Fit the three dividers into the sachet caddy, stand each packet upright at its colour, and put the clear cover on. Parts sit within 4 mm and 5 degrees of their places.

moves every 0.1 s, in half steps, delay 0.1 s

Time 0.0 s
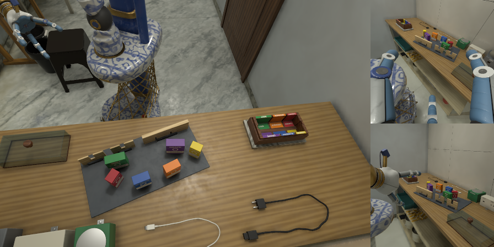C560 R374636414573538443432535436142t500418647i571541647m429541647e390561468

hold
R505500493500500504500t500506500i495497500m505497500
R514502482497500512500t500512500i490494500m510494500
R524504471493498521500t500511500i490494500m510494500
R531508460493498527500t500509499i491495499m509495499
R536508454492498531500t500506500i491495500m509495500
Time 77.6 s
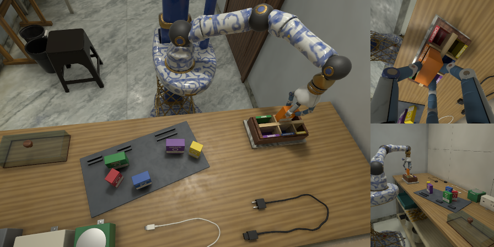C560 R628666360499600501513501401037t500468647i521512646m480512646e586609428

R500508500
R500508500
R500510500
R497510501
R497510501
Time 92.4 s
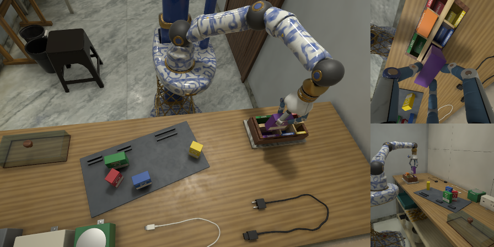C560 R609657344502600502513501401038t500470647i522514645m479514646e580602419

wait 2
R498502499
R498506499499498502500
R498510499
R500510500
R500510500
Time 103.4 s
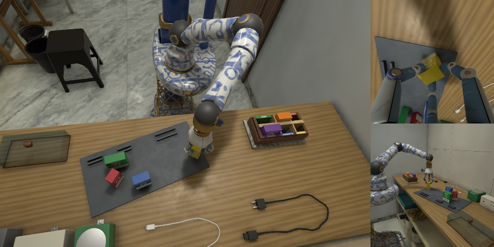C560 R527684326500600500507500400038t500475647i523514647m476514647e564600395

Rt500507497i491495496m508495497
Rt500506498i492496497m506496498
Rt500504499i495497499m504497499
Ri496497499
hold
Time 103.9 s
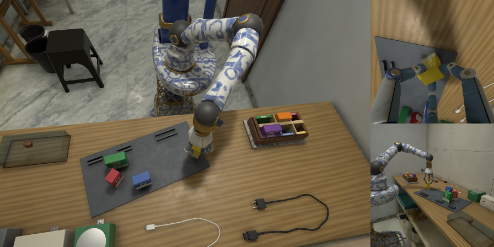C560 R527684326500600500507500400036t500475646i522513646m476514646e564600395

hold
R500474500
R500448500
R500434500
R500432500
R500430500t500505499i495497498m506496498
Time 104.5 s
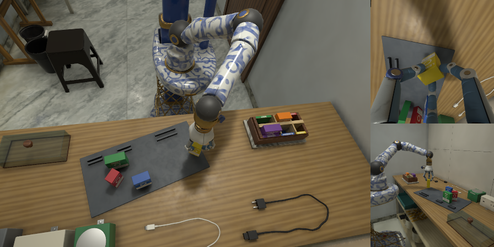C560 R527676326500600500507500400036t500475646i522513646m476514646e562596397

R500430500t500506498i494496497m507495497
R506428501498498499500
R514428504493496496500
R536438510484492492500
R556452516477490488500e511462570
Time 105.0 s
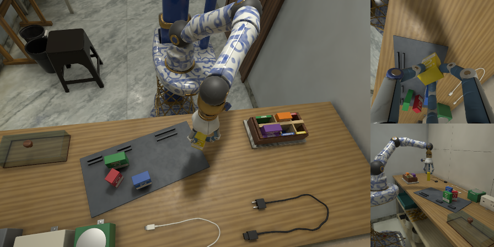C560 R528657326501600497508497400035t500475646i521513646m477514646e560588403

R569466521472488485500e514464584
R572476520469486486500
R572480520468486487500
R572482520468486487500
R572482520466486486500
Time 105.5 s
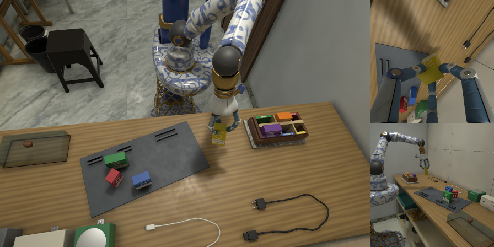C560 R546648330514595473518470406035t500475646i521513646m477514646e562579424

R572482520465486488500
R569484521469488490500e494486576
R564486518470488491500e495492565
R550488514476492493500
R533492508484494495500
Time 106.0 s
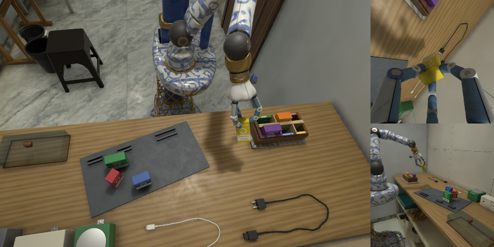C560 R565643334528581449524443422035t500475646i521513646m477513646e560574445

R517496503
R504498500
R500498500498500499500
hold
hold
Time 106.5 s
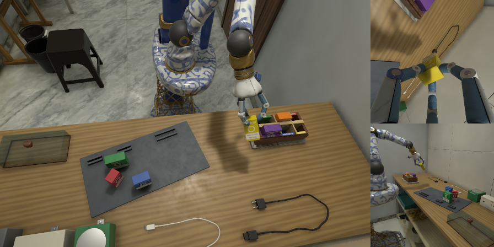C560 R569642335531577444524436427035t500475646i521513646m477513646e559573449

hold
B500506500
B501517500
B501528499
Rt500506498i495496498m506494497 B501536499
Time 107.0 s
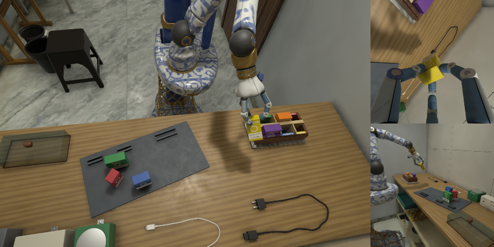C560 R576642336531576444524436427035t500475646i521513646m477513646e565573449

B501540498
B502540499
R500500500t500504498i498498499m504496498 B502537499
B501529499
B500519499
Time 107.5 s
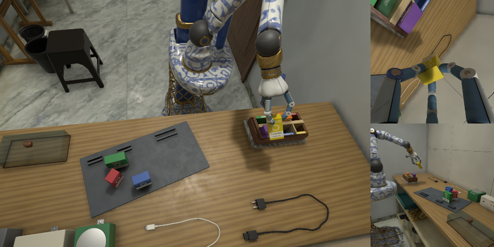C560 R593642337531577443524436427035t500475646i522512646m476513646e581573451

hold
hold
hold
hold
hold
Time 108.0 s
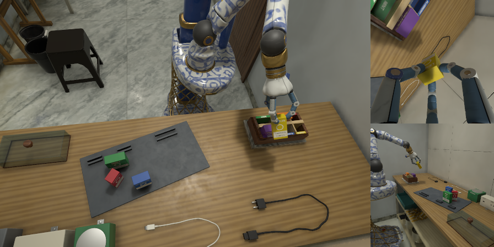C560 R596642337531577443524436427036t500475646i522512646m476513646e586573451

hold
R502500501
R520502505506498506500
R542504511513494513500
R563506515519492519500
R577508519523490521500
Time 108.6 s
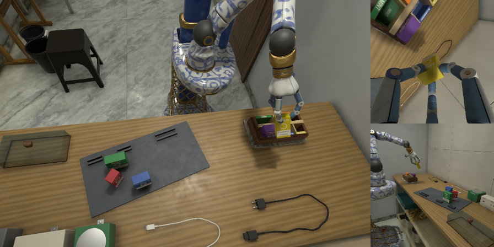C560 R602643339527582449529443424036t500475646i522512646m476513646e589575451

R584510520525488520500e549546476
R584510520527488521500t500506498i496497499m506496498
R584510520527488521500t500507498i495497499m506495498
R585510521528488519500m507495497
R585510521529488518500
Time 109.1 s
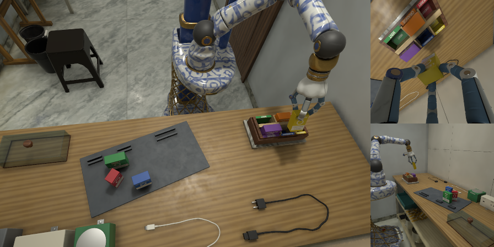C560 R623646345513595472546469417035t500475646i522512646m477513646e601587444

R585512521529486518500i495496498
R582518519527486517500
R573528518525488513500
R548540513519492507500
R526544507511494502500
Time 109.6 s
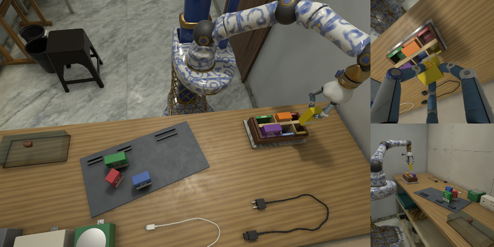C560 R644651351499600496558498418035t500475646i522512646m477513646e607599427

R511528502t500506498i496497498m505495498
Rt500505499i498498499m504496499
R500498500500500500500
Rm504496498
hold
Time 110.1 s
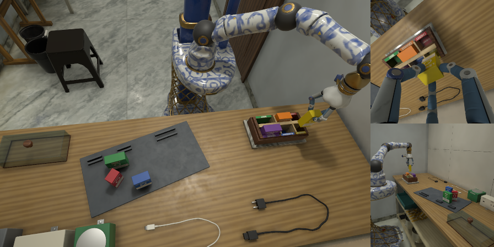C560 R646656351498600499559500419036t500475647i522512646m477513646e608603423

hold
R500502500501500498500
R502506501
R502510501501502498500
R503510502
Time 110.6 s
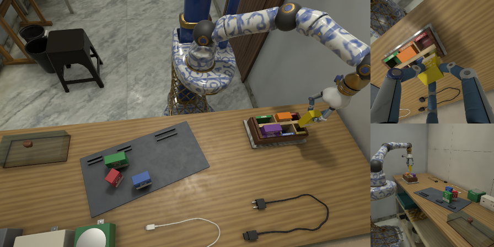C560 R646658352499600500559500419035t500475647i522512646m477513646e608603423

R503510499
R503510499
R500512500
R499512502
R500510500
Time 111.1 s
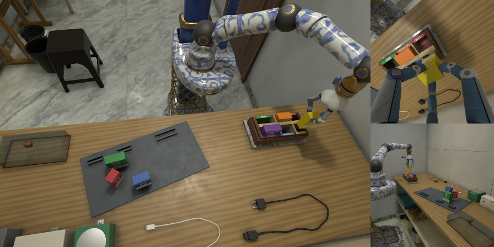C560 R647660352499600500558500419035t500475647i522512646m477513646e609604423

R498510499
R498510499
R500510500
R500508500
R500508500
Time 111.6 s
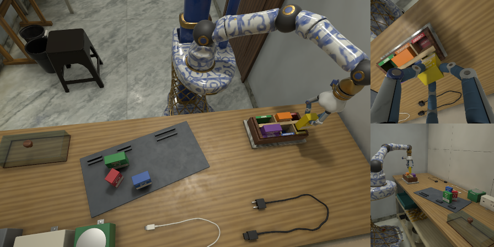C560 R647663352499600500558500419035t500475647i522512646m477513646e610605424

R499508502
R499508502
R496508502
R496510502i498499499m504495498
R499510502
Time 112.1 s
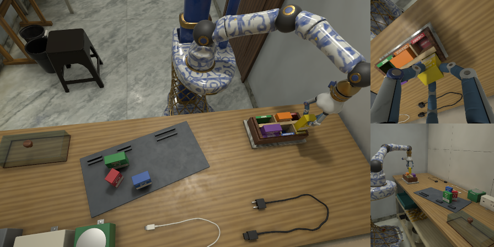C560 R646666352499600500558500419036t500475647i522512646m477513646e610606425

R500508500
R500508500
R500508500
R500510500
R500510500
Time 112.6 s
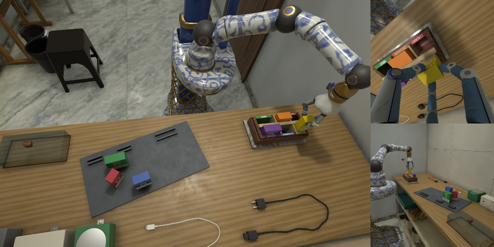C560 R646668352499600500558500419036t500475647i522513646m476513646e611607425

R500510500
R500510500
R500510500
R500510500
R498510499
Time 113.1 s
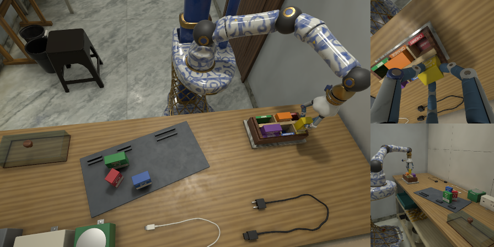C560 R646671352499600500558500419036t500475647i522513646m476513646e611608425

R498512499
R500512500
R500510500
R498510499
R498512499
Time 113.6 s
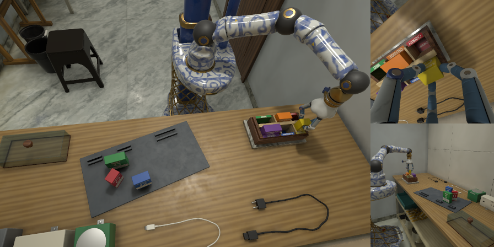C560 R646674352499600500558500419036t500475647i522513646m476513646e612609425

R500512500
R500510500
R500510500
R500510500
R500510500
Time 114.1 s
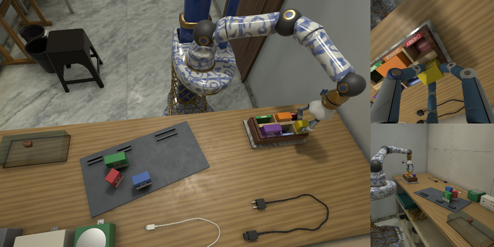C560 R646678352499600500558501419036t500475647i522513646m476513646e613610425

R500510500
R500508500
R500504500
Rt500505498m504496499
hold
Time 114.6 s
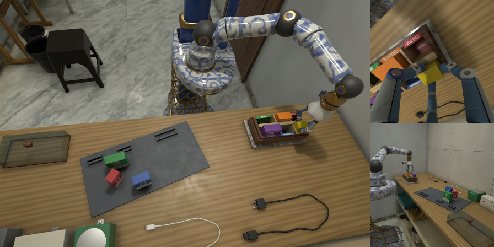C560 R646680352499600500558500419036t500475647i522513646m476513646e613611425

hold
Rt500503499m502498499
Rt500501500i500499500m500499500
Rt500499500i501500500m499500500
Rt500498500i502501500m499500500
Rt500498500i502501500m498501500
Rt500497500i503502500m498501500
Rm497501500
Rt500497500i502501500m499501500
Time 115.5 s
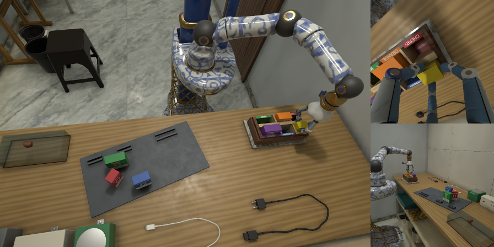C560 R646680352499600500558500419041t500472647i524514646m474515646e613611425

hold
Rm501500500
R500492500
R500470500
R496446500498502499500
R488432497497502498500
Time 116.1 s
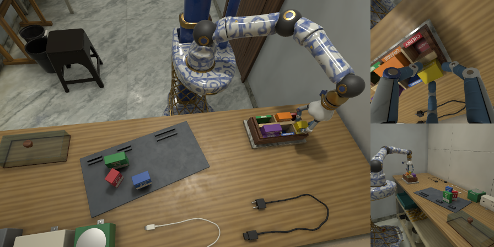C560 R646677352499600500558500419045t500469647i526515646m473515646e612610425

R471434494494502499500
R444442488488502497500
R419454484481504496500
R401462482478506494500
R396468479475506494500
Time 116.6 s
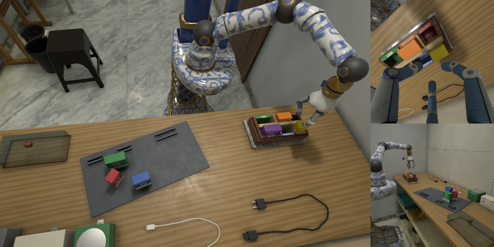C560 R635662349502600491556491418045t500469647i526515646m474515646e609599432

R394472478475506494500e479460546
R394472478475508494500
R392472477475508494500
R391470479475506494500
R394472478475506494500
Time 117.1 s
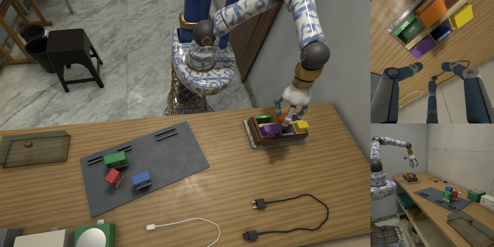C560 R608654343508595470550470419045t500469647i526515646m474515646e601587443

R394472478475506494500e463464515
R392472477476506493500e459462510
R394470478476506493500
R399472479476508493500
R411476481478506494500
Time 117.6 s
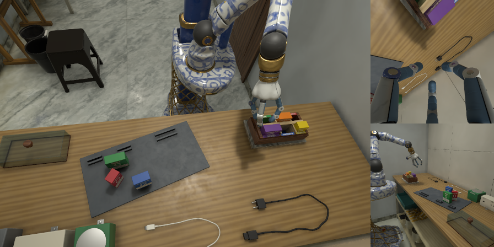C560 R580646337513585450543450425045t500469647i526515646m474515646e589575446

R431482486484504495500e455472496
R454488491490504497500
R480494495
hold
hold
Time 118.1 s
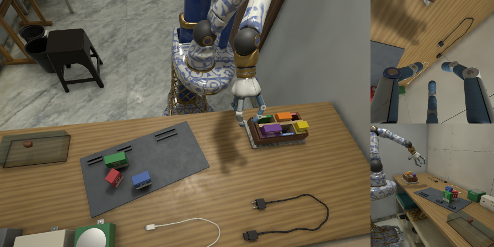C560 R564642334515578439538439431045t500469647i526515646m474515646e578568446

R500500500
B500498500
B500490500
B500477500
B500464500
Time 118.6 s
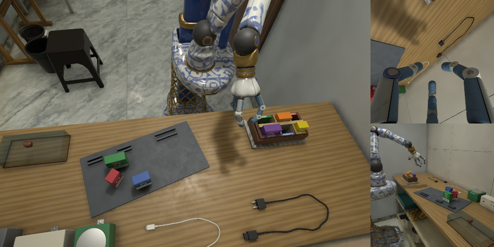C560 R563642334514578439538439430045t500469647i526515646m474515646e577568446

B501455500
B501449500
B501447500
B500450500
B500457499
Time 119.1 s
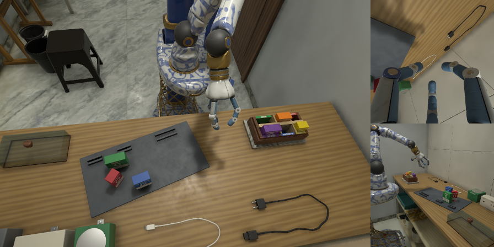C560 R537642330514578439538439430045t500469647i526515646m474515646e549568442

B500466499
B501479500
hold
hold
hold
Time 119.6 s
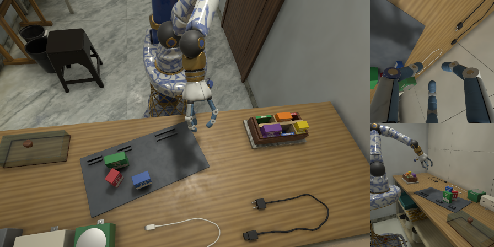C560 R524642328514578439538439430045t500469647i526515646m474515646e539568440

hold
hold
hold
R500498500
R498490499498500499500
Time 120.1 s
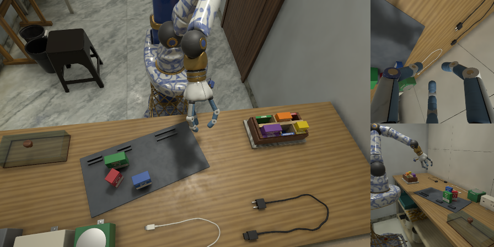C560 R525642328514578439538439430045t500469647i526515646m474515646e539568440

R492470498497498498500e479488508
R483448494493498496500e457478514
R468430490492498493500e436470517
R451422489493500491500e417468513
R429426486496502491500e401466506
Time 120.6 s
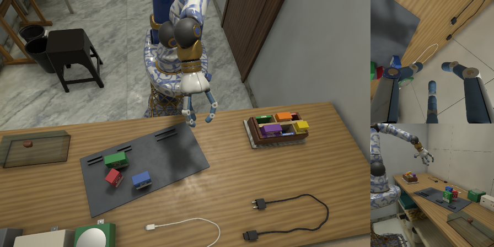C560 R520630327518575436536434434045t500469647i526515646m474515646e531564443

R405442480498506492500e389470491
R383470474504508493500e383478474
R367508469511512497500e385488454
R357546466519514504500
R357578466524516510500e409510419
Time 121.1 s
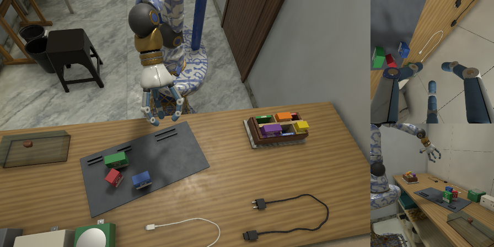C560 R491623321517577438528436429045t500469647i526515646m474515646e503558439

R362598473527516514500e427518412
R379610481530512520500e450524409
R391606488529512525500e467528415
R408592494527510525500e483530424
R428570499521506524500e494526440
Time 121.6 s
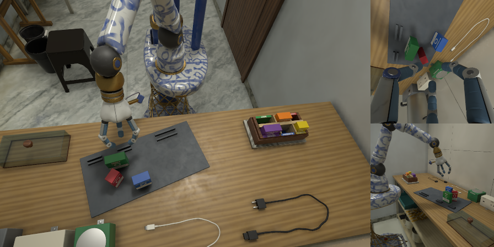C560 R456652316497592461528464411045t500469647i526515646m474515646e484564412

R451548501515504518500e501518459
R473526502507502511500
R490508501
hold
R500498500
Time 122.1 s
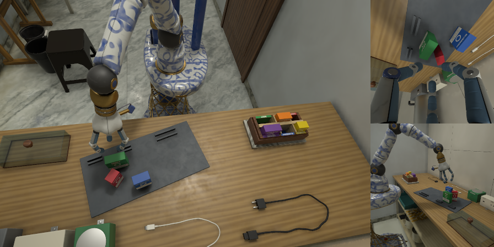C560 R448659316488594468529473408045t500469647i526515646m474515646e484567406

hold
R501500498503500499500t500497499i502501500m498501500
R499506495509500496500t500492499i507504500m493504500
R496514488518500494500t500490500i509505500m491505500
R493522484525500489500
R494528483531500488500
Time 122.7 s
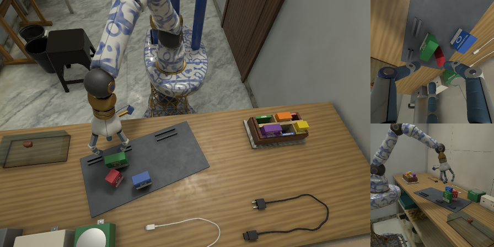C560 R448661315490596474529478407058t500462646i532518646m468518646e482570402

R494536482530500490500t500499500
R493544484527500490500
R495546490519502492500
R497544493510502495500
R499528497504500498500
